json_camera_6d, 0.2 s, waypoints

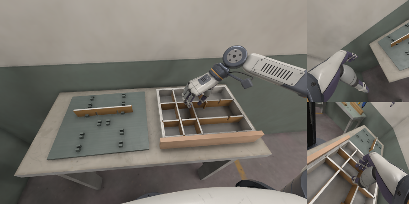R 178 8 557, -1 66 75, -97 18 -18, 31, tips 15 24 124, 21 70 125, 4 69 125, -13 70 121, -27 71 110. L -556 27 247, 0 65 76, 19 75 -63, 96, tips 15 12 123, 21 -106 124, 4 -106 125, -13 -107 122, -28 -104 102. Base. Head -11 50. Camera 1355, 0 -65 -76
{"right": {"position": [0.178, 0.008, 0.557], "rotation": [0.255, 0.729, -0.635, -0.967, 0.184, -0.178], "gripper": 0.031, "thumb": [0.015, 0.024, 0.124], "index": [0.021, 0.070, 0.125], "middle": [0.004, 0.069, 0.125], "ring": [-0.013, 0.070, 0.121], "little": [-0.027, 0.071, 0.110]}, "left": {"position": [-0.556, 0.027, 0.247], "rotation": [0.981, -0.147, 0.125, 0.193, 0.748, -0.635], "gripper": 0.096, "thumb": [0.015, 0.012, 0.123], "index": [0.021, -0.106, 0.124], "middle": [0.004, -0.106, 0.125], "ring": [-0.013, -0.107, 0.122], "little": [-0.028, -0.104, 0.102]}, "base": [0.000, 0.000, 0.000], "head": [-0.196, 0.867]}

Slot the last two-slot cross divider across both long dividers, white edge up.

{"right": {"position": [0.124, -0.009, 0.540], "rotation": [0.187, 0.741, -0.645, -0.982, 0.132, -0.133], "gripper": 0.031, "thumb": [0.015, 0.024, 0.124], "index": [0.021, 0.069, 0.125], "middle": [0.004, 0.069, 0.125], "ring": [-0.013, 0.071, 0.121], "little": [-0.028, 0.073, 0.110]}, "left": {"position": [-0.557, 0.027, 0.248], "rotation": [0.981, -0.147, 0.125, 0.193, 0.748, -0.635], "gripper": 0.096, "thumb": [0.015, 0.012, 0.123], "index": [0.021, -0.106, 0.124], "middle": [0.004, -0.106, 0.125], "ring": [-0.013, -0.107, 0.122], "little": [-0.028, -0.104, 0.102]}, "base": [0.000, 0.000, 0.000], "head": [-0.193, 0.866]}
